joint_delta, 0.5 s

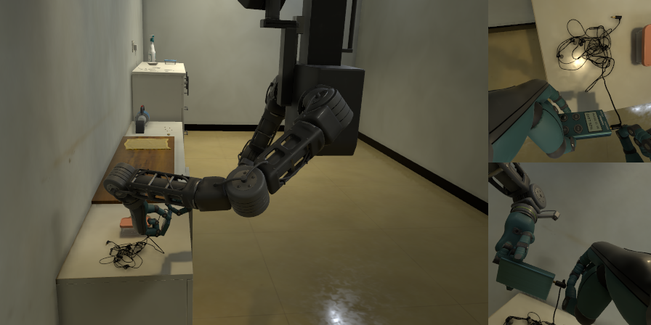R joints 17 20 -71 105 -63 -64 96, 476 49 155, 74 20 -64, 66 -5 75, 0, tips 17 40 106, 20 51 107, 7 44 68, -10 41 60. L joints 50 29 -53 70 83 -102 59, 487 142 154, -80 -47 -38, -38 -10 92, 20, tips 8 -28 122, 17 -81 125, 6 -45 62, -10 -43 56. Torso joints 56. Base. Camera 452 1412 715, -15 -95 -28, -99 15 4

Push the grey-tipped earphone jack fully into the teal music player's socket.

R496554504539509505513501t500501499i500499500m500500499r500500500 L500487498504499504513487t507472489i503541489m500500501r500500500 B500500500
